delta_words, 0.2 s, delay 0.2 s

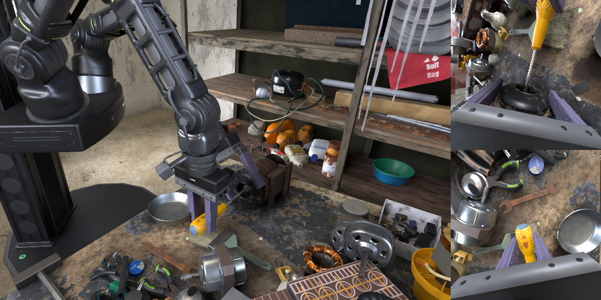R -40 435 494, 3 100 3, -80 0 61, 31. L 58 434 626, 50 76 -41, -61 65 46, 103. Camera 496, 1 45 89, 100 -2 0

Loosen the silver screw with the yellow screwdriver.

R down 1 away 1 tipaway 0 close 31 L left 1 close 9
